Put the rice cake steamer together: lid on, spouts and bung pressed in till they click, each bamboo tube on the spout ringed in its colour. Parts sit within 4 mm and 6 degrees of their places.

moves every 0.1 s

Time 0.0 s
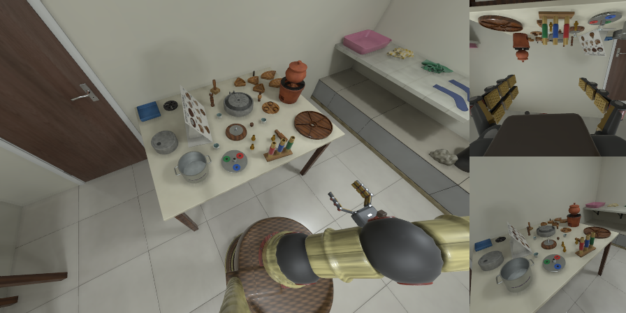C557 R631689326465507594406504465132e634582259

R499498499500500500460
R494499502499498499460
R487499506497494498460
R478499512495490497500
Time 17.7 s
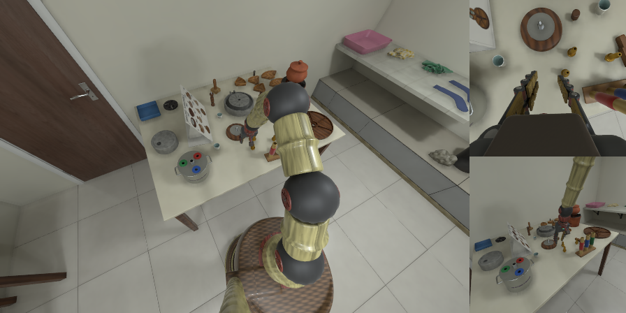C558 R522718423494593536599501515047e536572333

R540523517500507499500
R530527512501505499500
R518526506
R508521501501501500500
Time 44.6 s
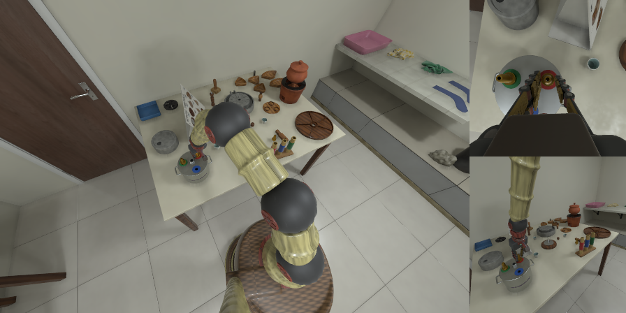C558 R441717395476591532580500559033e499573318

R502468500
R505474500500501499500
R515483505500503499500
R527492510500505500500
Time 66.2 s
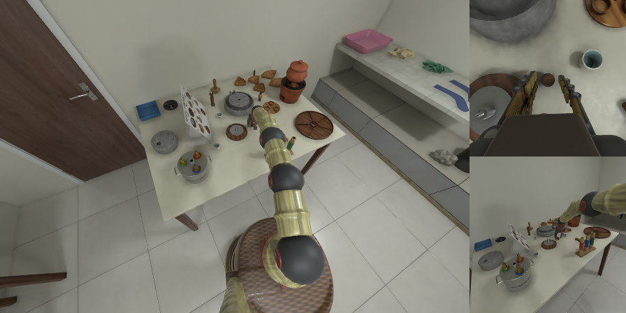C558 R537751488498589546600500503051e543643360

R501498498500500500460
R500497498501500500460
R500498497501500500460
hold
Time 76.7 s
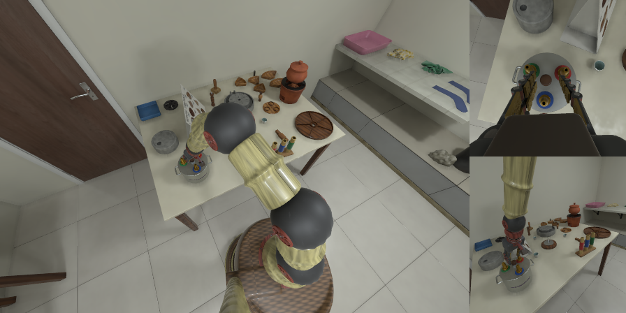C558 R436709384469588536577500564053e500566308

R535491507500505500500
R546492510500507500500
R552494511499508500500
R555495512499509499500
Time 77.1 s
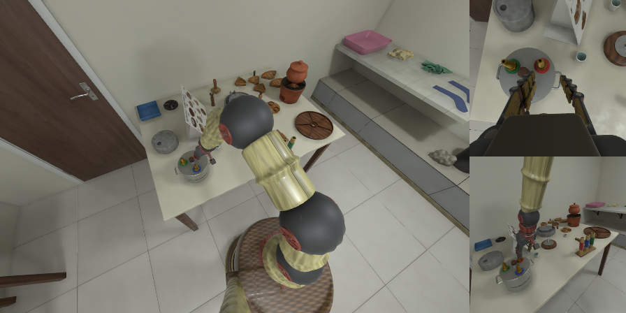C558 R453707387473588539582500557058e509562308

R556495512499509499500
R556496512499510499500
R556495513498510499500
R557496513498510499500
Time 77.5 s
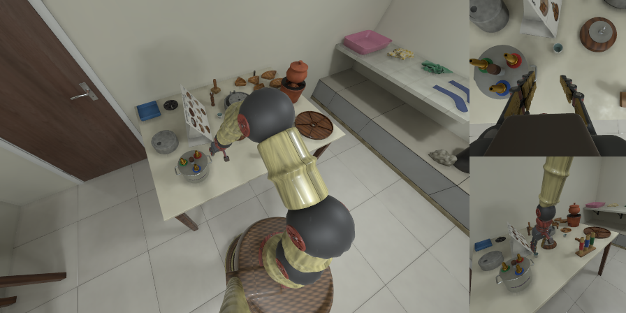C558 R478705393480589540590501543058e518559310

R557495513498510499500
R557497512498510499500
R557496512498510499500
R557496513498510499500
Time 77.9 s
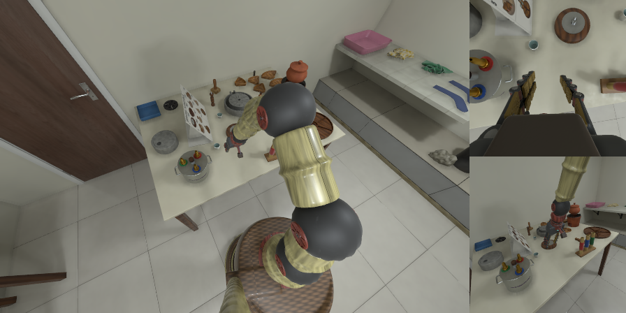C558 R500704398487591540595501530058e527557311

R557496513498510499500
R557497512498510499500
R556497512498511499500
R556497512498511499500
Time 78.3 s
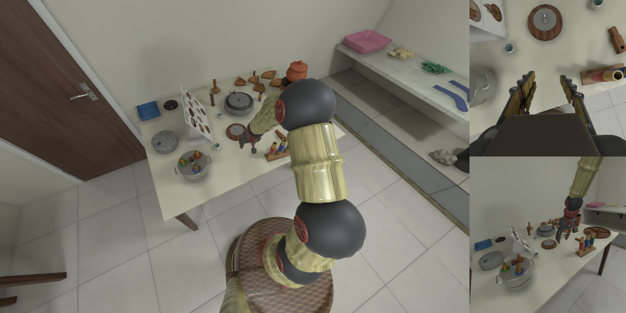C558 R522704403493592538599501516058e537556313

R556497512498510499500
R556498511498510499500
R555498511498510499500
R555498511499510499500
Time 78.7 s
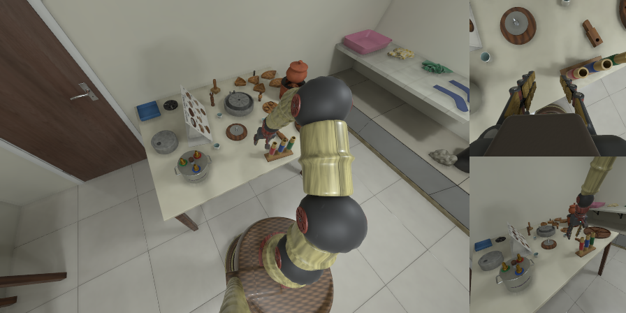C558 R545703408499593536600501502058e546557316

R554498511499510499500
R549500510499509499500
R542501509500507499500
R528503506500505499500
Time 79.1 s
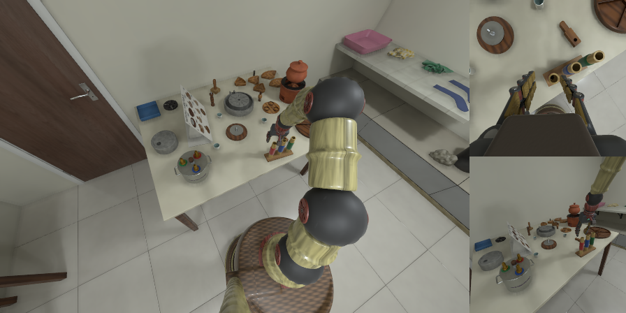C558 R562704412503594535600501491058e554560319

R515504502
R505502500
R501500499501501500500
hold
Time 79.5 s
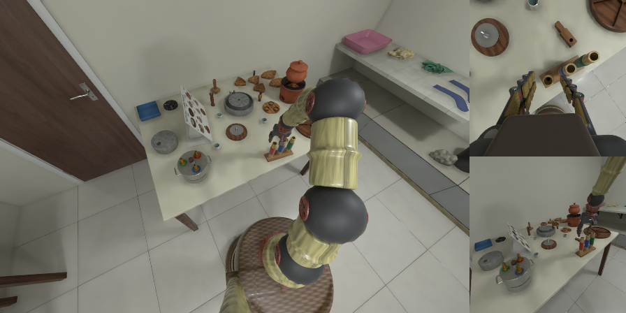C558 R566706413504594535599501488058e556561321

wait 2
R500499499
R499499499
R498499498
hold
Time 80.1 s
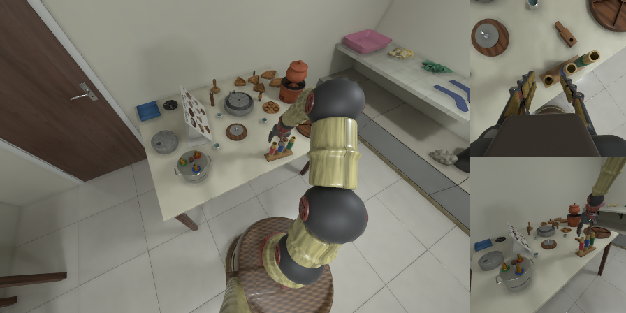C558 R566706413504594535599501488058e555561321

hold
hold
R502508498500500500493
R503518497
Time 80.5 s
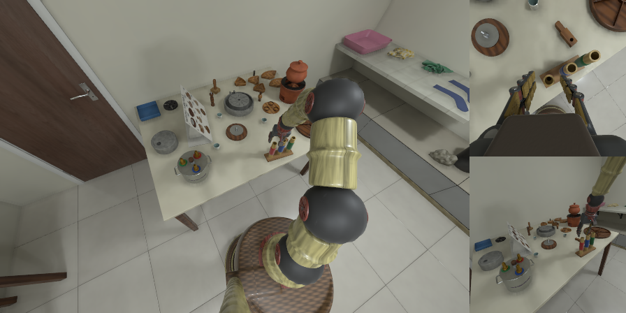C558 R566707413504594535599500488058e556562321

R502526496
R501525498
R500522498
R500514499
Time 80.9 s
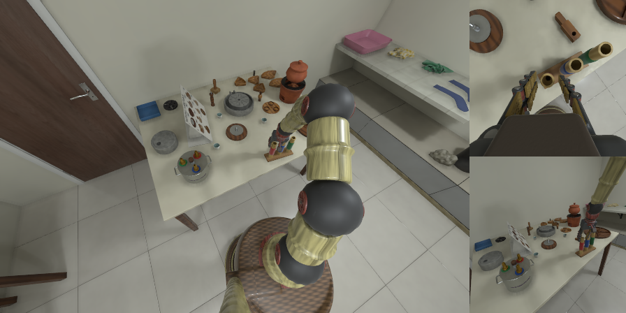C558 R567718412504594535599501488051e557568326

R500506499
R500501498
hold
hold
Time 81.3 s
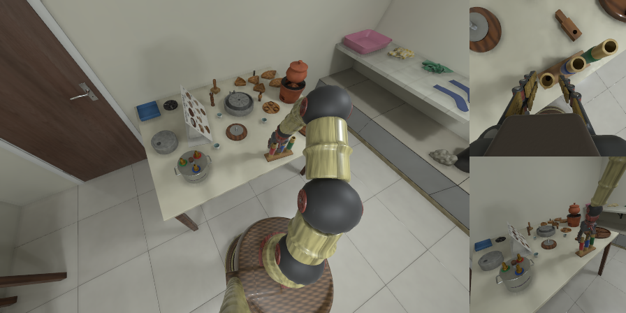C558 R567720412504594535599500488051e557570327

R500498499500500500460
R500498499500500500460
R500498499500500500460
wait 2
R500498499500500500460
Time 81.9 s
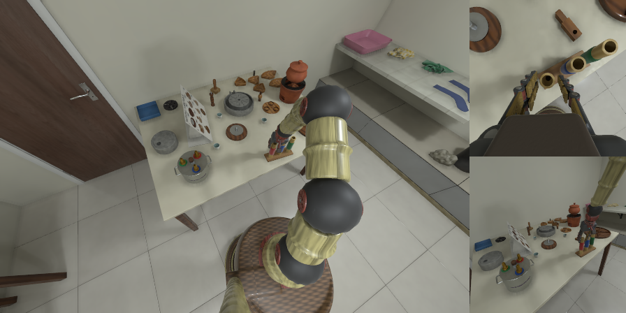C558 R567720412504594535599500488047e557569327

R500498499500500500460
R500499499500500500465
R500499499
hold
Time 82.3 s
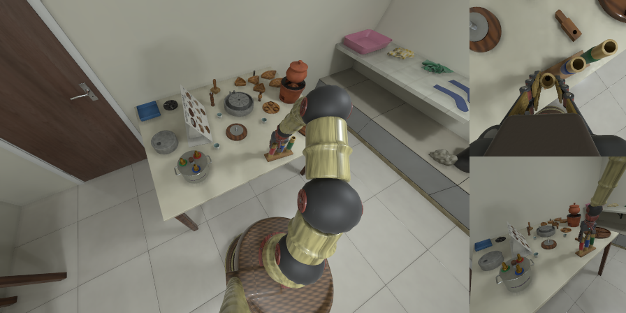C558 R567720412504594535599500488031e557570327

hold
hold
R500497499
R500487499
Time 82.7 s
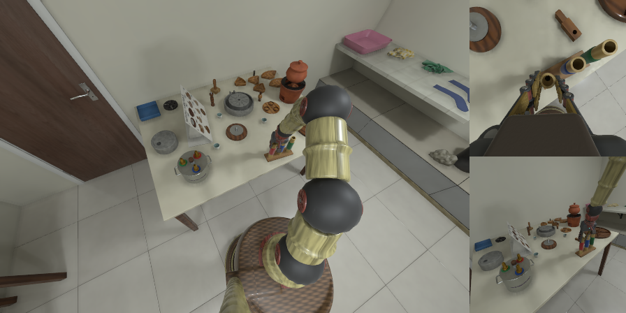C558 R566720412504594535599500488030e557569327

R500475499
R497460499500499500500
R493453497
R482451497500497500500
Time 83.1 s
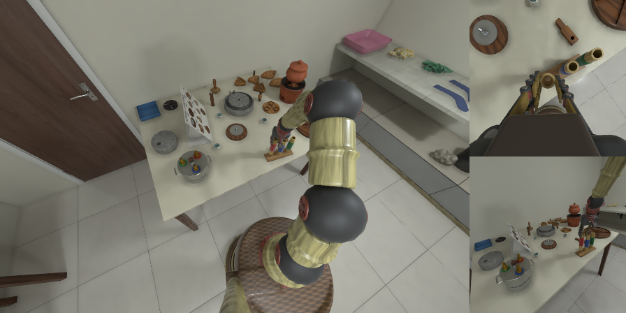C558 R566709412504594535599500489030e555561320

R471456496500495500500
R460462495500493500500
R454468494500492500500
R450474493500491500500
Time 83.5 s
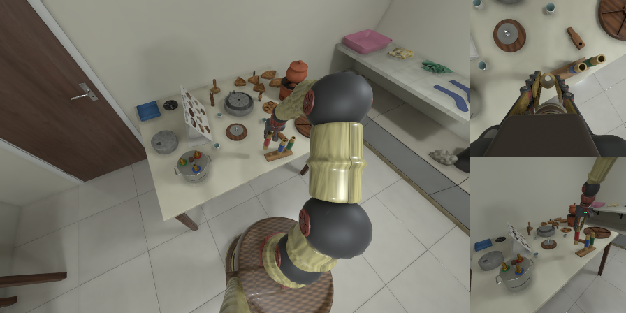C558 R550690410501594535600500497030e548551311

R448477493500490500500
R447481492500490501500
R446483492500490501500
R446486492499489501500
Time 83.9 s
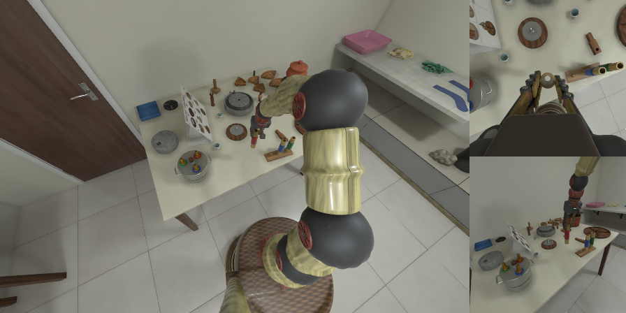C558 R528682407496593535599500511030e541547305

R446487492499489501500
R445488493500490501500
R445489493500490501500
R445490492500490501500
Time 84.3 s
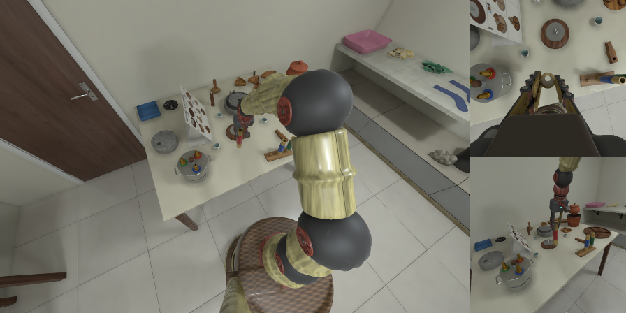C558 R505678405491594534597500526030e533546303

R446492491500490501500
R446492492500490501500
R446492492500490501500
R445493492500490501500
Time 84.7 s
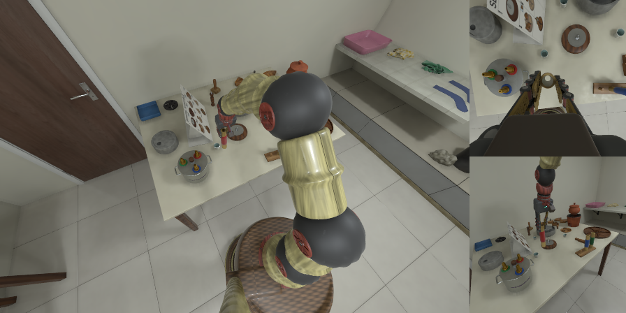C558 R482675401487594532592500539030e526547302

R445494492500490501500
R446495492500490501500
R446496492500491501500
R449496492500492501500
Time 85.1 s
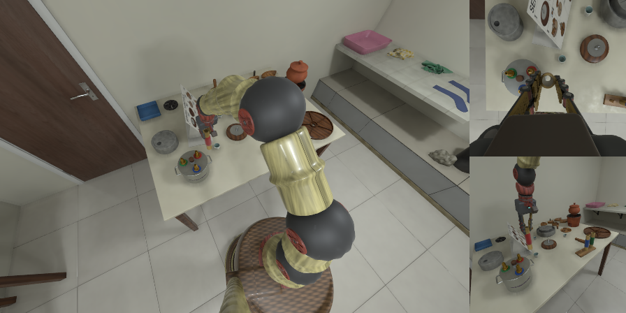C558 R459674398482594530586500551030e517549303

R453497493500493501500
R463499494500494501500
R473500495501495501500
R485504497
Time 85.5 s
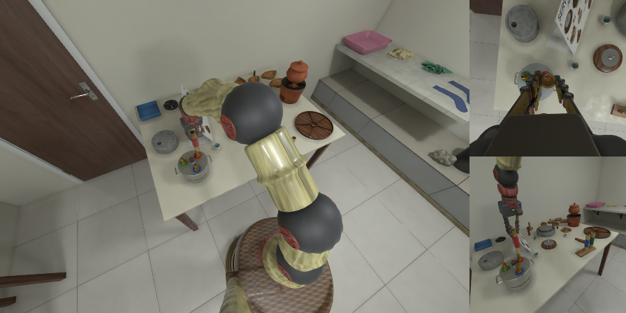C558 R443674396480594528581500559030e510552304

R495507498
R500507498
hold
hold
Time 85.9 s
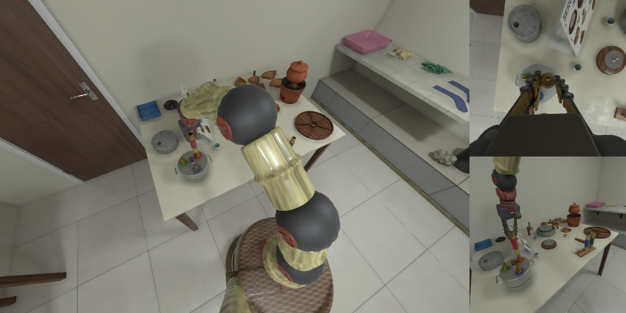C558 R441677396479594528581500559030e508554305

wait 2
R502497499
R503497499
R503497499
hold
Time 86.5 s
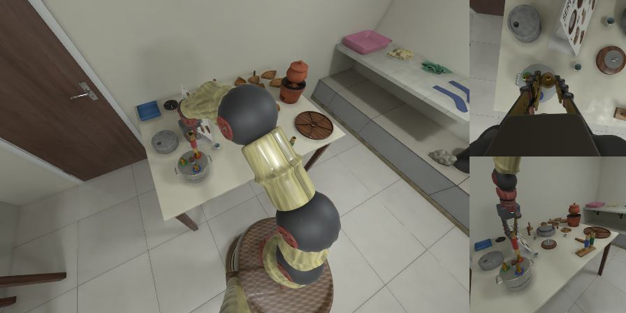C558 R441676396479594528581500559030e509554305

hold
hold
R501499499
R501500499
R501501499500499499500
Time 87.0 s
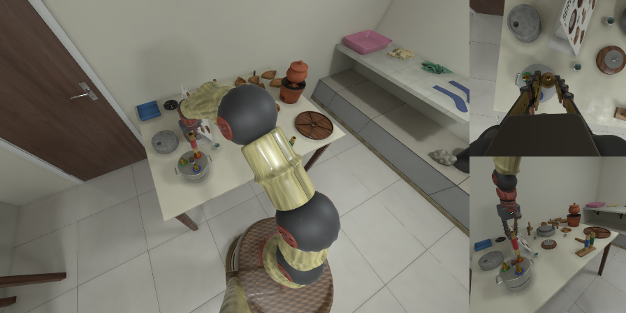C558 R441677396479594528581500559030e508554305

R501501499501499499500
R501502499
R501503499
R501504499
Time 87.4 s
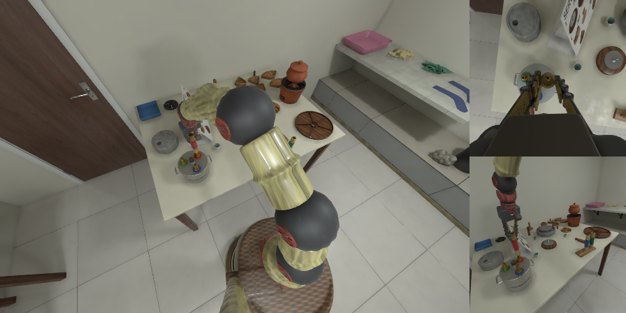C558 R441679396480594529580499560030e508555306

R501504499
R502504499
R502503499
R502503498
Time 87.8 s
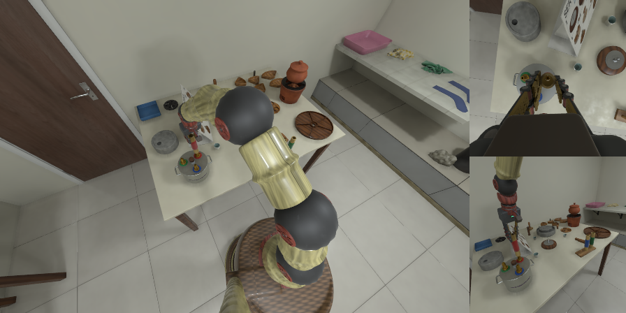C558 R441681396480594529580499560030e507556306

R502505497
R503508497
R503510497
R502512497
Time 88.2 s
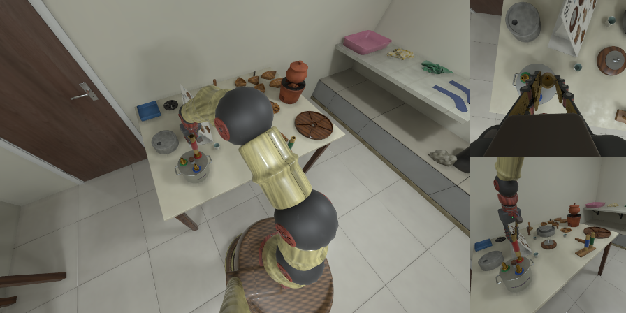C558 R441682396479593530580499560030e507556307

R502513497
R502513498
R502512498
R503512497
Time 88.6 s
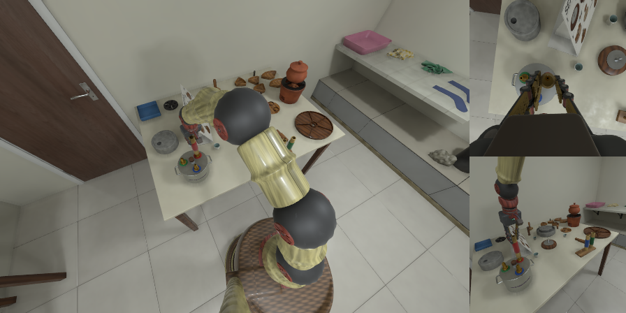C558 R440684396479593530580499560030e506557308

R503512497
R503512497
R502512497
R502512497
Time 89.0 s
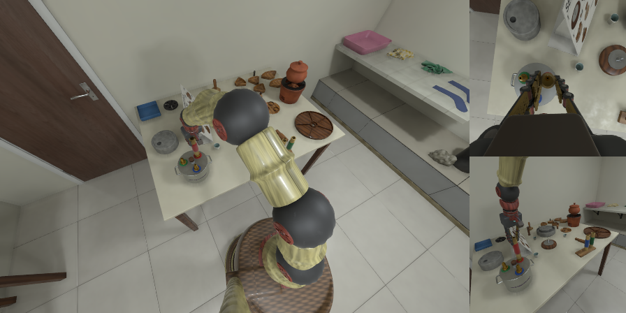C558 R440687396479593530580499560030e505558309

R502512497
R503512497
R503512497
R503513497
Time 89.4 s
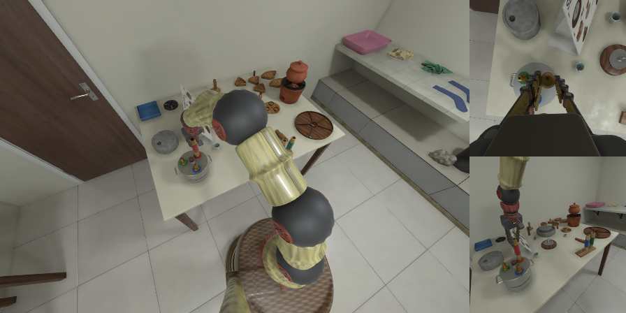C558 R441689397479593530580499560030e505559310

R503513497
R503516497
R502518497
R503520497
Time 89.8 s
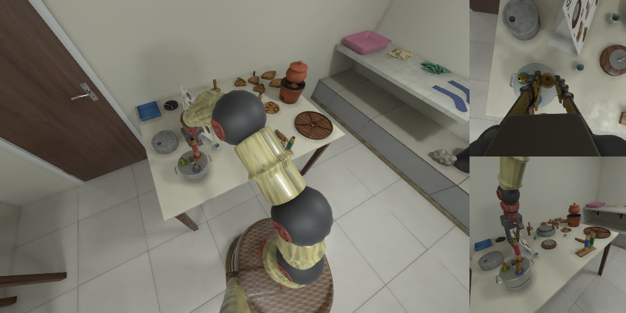C557 R440689398479593530580499560030e504560311

R501499500500500500500
hold
hold
hold
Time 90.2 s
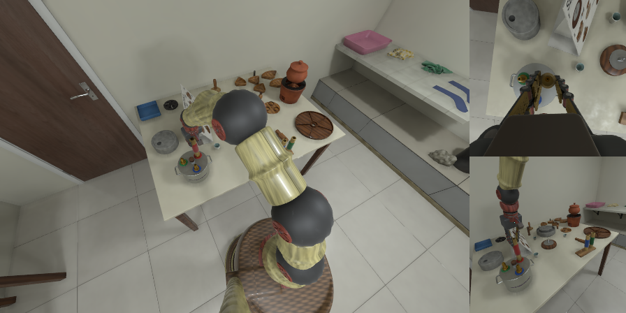C558 R441689397479593529580499560030e505559309

hold
hold
R502499498500500500514
hold
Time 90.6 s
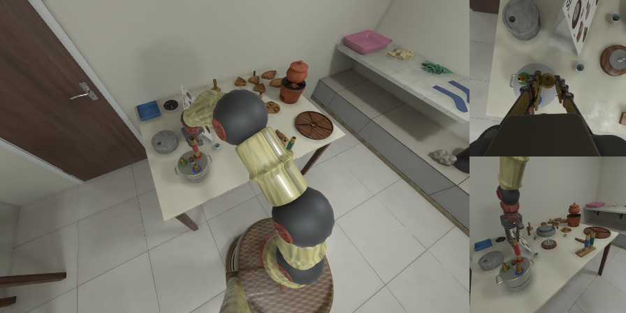C558 R441689396479593530580499560030e505559309

hold
hold
R501497499
hold
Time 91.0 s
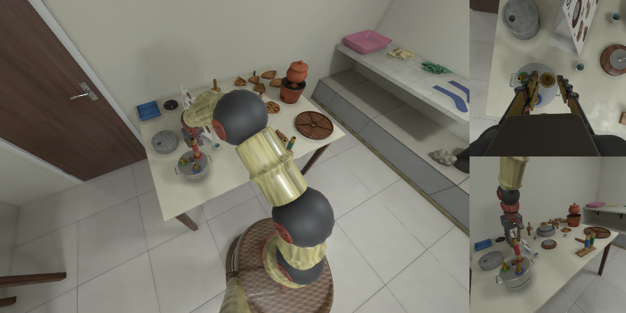C558 R441689396479593530580499560044e506559309

hold
hold
R501486499500500500514
R501475499
R501468499
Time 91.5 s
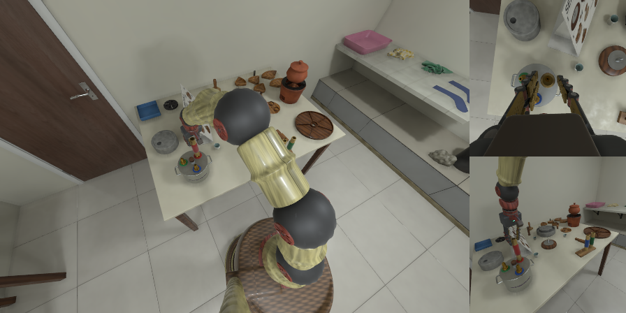C558 R441684396479593530580499560044e507557307

R504472499
R513479501500502500500
R526489503500504500500
R541497505500506500500
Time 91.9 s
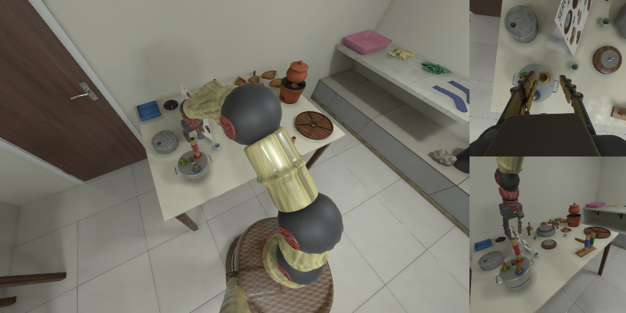C558 R446676397480593530582499558059e511552305

R551498507500507500500
R556500507500508500500
R556501507500509500500
R556504507500510500500
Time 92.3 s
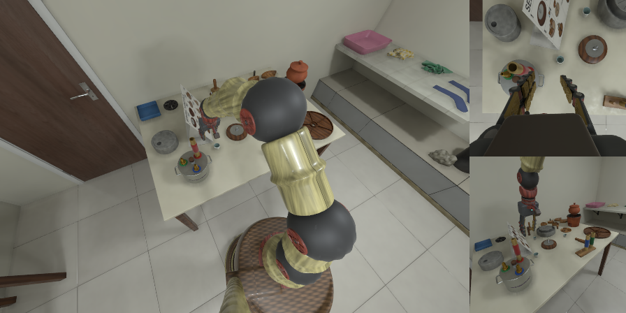C558 R465676400482593532587499550058e520549303

R556505508500510500500
R557505508500510499500
R557505507500510499500
R556506507500510499500
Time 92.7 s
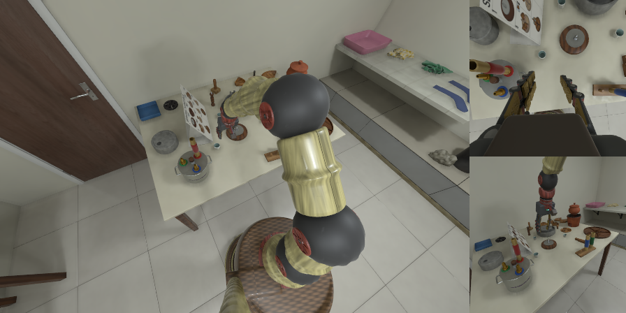C558 R491679404488593534594500535058e528548304

R556507507500510500500
R556508507500510500500
R556509507500510499500
R556510507500510499500
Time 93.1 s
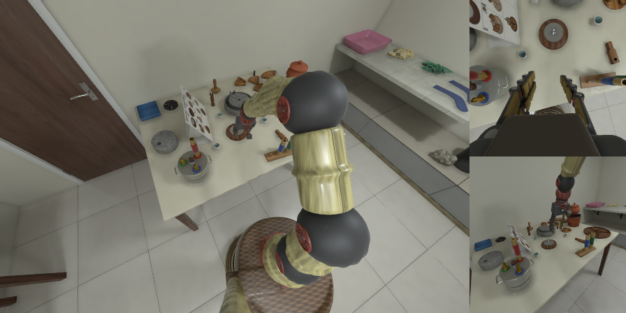C558 R514683407492593535598500521058e536549306

R555511507500510500500
R555511507500510500500
R556511507500510499500
R556511508500511499500
